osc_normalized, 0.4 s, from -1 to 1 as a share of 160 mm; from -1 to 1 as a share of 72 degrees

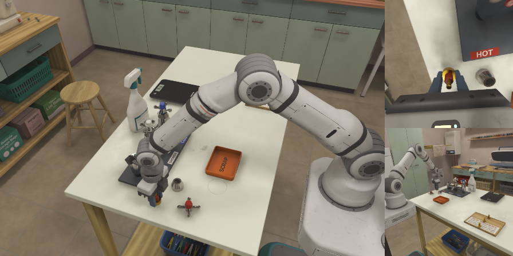R 629 196 36, 0 0 -100, -10 -99 0, 30. Base. Camera 279 728 900, 28 -70 -66, -93 -36 -1

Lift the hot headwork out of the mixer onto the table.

[-0.004, 0.004, -0.065, 0.000, 0.000, 0.000, 0.62, 0.000, 0.000, 0.000]
